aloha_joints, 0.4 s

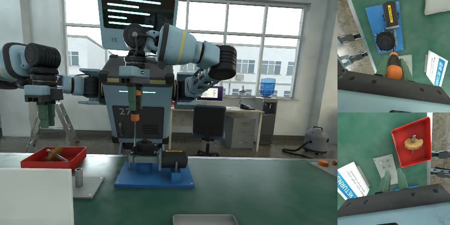R joints 129 56 -83 120 -79 100 -24, 435 -253 187, 1 0 -100, -100 2 -1, 19. L joints 139 18 -84 99 110 -99 -29, 439 30 253, 0 1 -100, 92 -39 -1, 29. Torso joints 369. Base. Camera 995 107 318, -99 6 -15, 5 100 4
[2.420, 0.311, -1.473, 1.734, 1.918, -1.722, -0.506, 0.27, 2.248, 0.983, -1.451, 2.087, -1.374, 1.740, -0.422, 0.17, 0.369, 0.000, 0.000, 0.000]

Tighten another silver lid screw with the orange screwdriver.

[2.514, 0.307, -1.578, 1.748, 1.987, -1.627, 0.436, 0.00, 2.248, 0.983, -1.452, 2.087, -1.375, 1.740, -0.422, 0.17, 0.370, 0.000, 0.000, 0.000]
